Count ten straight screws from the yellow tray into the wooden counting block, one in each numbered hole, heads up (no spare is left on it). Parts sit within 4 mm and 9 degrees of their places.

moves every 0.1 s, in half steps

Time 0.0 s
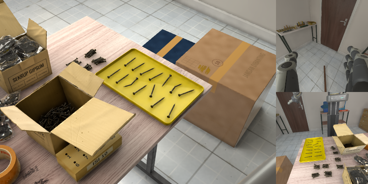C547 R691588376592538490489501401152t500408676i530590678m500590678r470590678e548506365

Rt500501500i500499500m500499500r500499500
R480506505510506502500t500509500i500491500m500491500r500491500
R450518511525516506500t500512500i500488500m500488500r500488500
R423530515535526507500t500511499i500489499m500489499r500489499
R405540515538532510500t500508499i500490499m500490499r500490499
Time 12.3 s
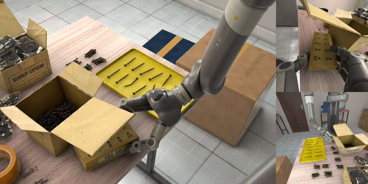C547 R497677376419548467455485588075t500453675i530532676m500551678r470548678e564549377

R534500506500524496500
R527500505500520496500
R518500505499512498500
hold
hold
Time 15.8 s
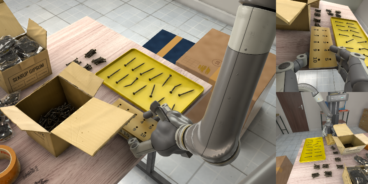C547 R511677378454567559571487569075t500451675i530532676m500549678r470548678e565543377

hold
R502500504500504500500t500519497m500486498r500488498e487498500
R501500497500500500500t500506500m500495500r500496500e478496500
Rt500499500i500501500m500501500r500501500
Rt500498500i500502500m500502500r500502500
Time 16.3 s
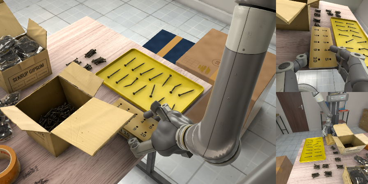C547 R511677378454566559571487569078t500450675i530532676m500551678r470550678e563543377

Rt500497500i500504500m500503500r500503500
Rt500496500i500505500m500504500r500504500
R499500498t500492500i500518501m500507500r500508500
Rt500494501i500519502m500504500r500505500
R505492496m500501500r500501500e493492499
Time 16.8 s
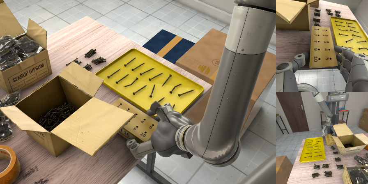C547 R511677378455567559571487569091t500443676i530550678m500557678r470557678e562543377

R512482492t500499501m500498500e486480498
R518472487499500498500t500501500i500503500
R523464489496500497500t500501500
R526458503493496495500
R528456522491492491500i500501500
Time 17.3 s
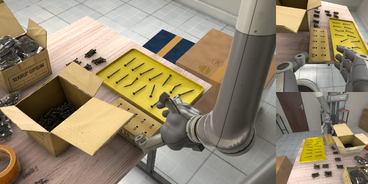C547 R517668377456570556569487571089t500443676i530554678m500555678r470555678e562531375

R529458541489490487500e523398473
R530462557486486485500e521392465
R530468566485484483500e513402463
R526474563487486482500e510424466
R515484539492492488500
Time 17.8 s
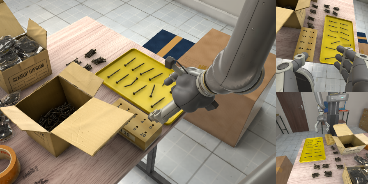C547 R525659391460582542558487580089t500443676i530555678m500555678r470555678e567506367

hold
hold
hold
Ri500501500r500501500
R500500500t500495501i500510501m500505501r500511500
Rt500486503i500531499m500517502r500528499
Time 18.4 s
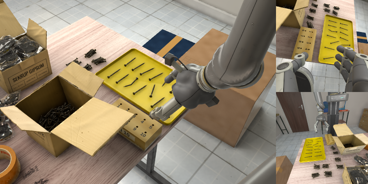C547 R525659392461582541558487581090t500442676i530557678m500556679r470557679e567504366

Rt500472502i500550491m500526502r500551490
Rt500469499i500552484m500525500r500555481
Rt500478498i500542480m500521498r500536485
Rr500519488
Rt500495498i500511491m500506498r500509493
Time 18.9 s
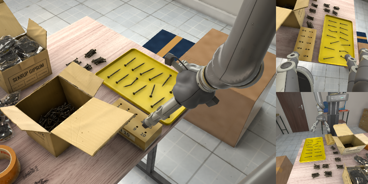C547 R525659392461582541558487581152t500410677i530620661m500589679r470618663e567504366

Rr500507494
Rt500502499m500496499
R499498503496494497500t500511500m500488500
R498496505496488495500m500488500
R497494508496484495500t500511500m500489500
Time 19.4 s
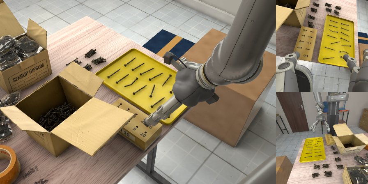C547 R525659392461584538554487583140t500417677i530624657m500580678r470624657e567503365

R500496509496484495500t500508499m500489499
R500496509496484495500t500507499m500489500
R497496508496482495500t500506499m500489500
R498496510496480495500t500506499m500488500
R498496510496480495500t500507500m500488500e540502496
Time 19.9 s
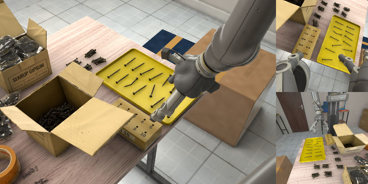C547 R524658394459587528538489592114t500427676i530624657m500564678r470624657e573501364

R498498510497480495500t500508500m500488500e543506497
R498498510497478495500t500509500m500488500
R498500510497478495500t500509500m500488497
R499500512499478494500t500509500m500488492
R496502511499478494500t500509500m500488487
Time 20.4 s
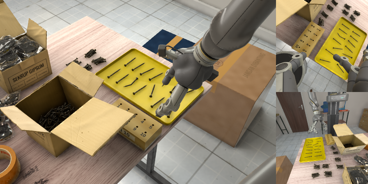C547 R524657397459590517518489598084t500438676i530624657m500545675r470624657e585505363

R496502511501478493500t500510500m500488485
R499504512501476493500t500510500m500489489
R497506512501476493500t500510498m500490494
R497506512503478492500t500512491m500491498e518526505
R495506509503478492500t500512487m500488500e504520507
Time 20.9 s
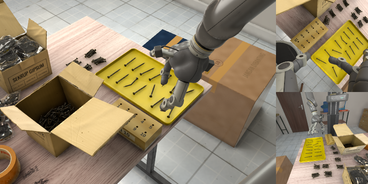C547 R524659400463592510494488599053t500452674i530624657m500528660r470624657e597514364

R494508510503478492500t500512484m500488500
R497512512504478489500t500511488m500488500
R496512511505476488500t500509494m500495500
R495512509506478490500t500507498m500496500
R495512509506480490500t500506500
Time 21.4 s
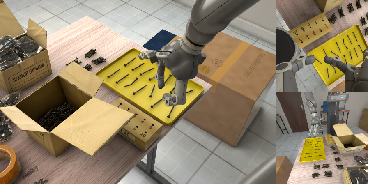C547 R522662403470595506472485595023t500469657i530624657m500515660r470624657e595519366

R496514511505480488500t500505501
R496516511505480488500t500511500
R495516509507480488500t500503500m500497499
R497516508507482488500t500506497i500496504m500491495r500496503
R495516509507482488500t500505500i500501500m500500499r500501500
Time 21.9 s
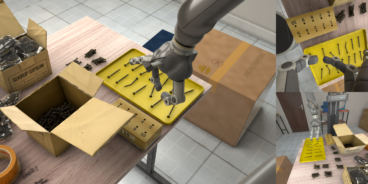C547 R522666406480598507452484586011t500477658i530624657m500511659r470624657e587521369

R497516508506484486500m500502501
R497516508506484486500t500504501
R497516508505486488500t500501500m500501501
R497516508505486488500t500505497i500498501m500492496r500496504
R496516506507486488500t500503500i500501499m500501500r500499500
